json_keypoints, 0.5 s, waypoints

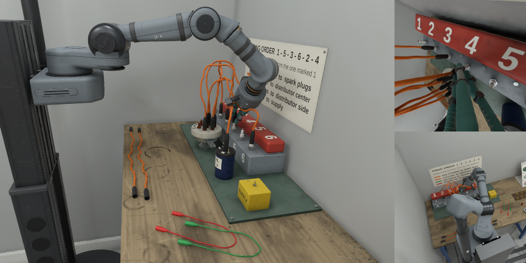R 662 -29 160, 4 66 -75, 84 -44 -33, 20. Base. Camera 174 -991 515, 29 88 -37, 95 -31 3
{"arm": {"points": [657.0, -108.1, 250.9, 645.5, -20.7, 167.1, 678.9, -38.2, 153.8]}, "base": [0.0, 0.0, 0.000]}

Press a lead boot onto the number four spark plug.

{"arm": {"points": [655.4, -111.5, 242.3, 649.7, -25.0, 157.9, 674.9, -38.3, 147.9]}, "base": [0.0, -0.3, 0.000]}
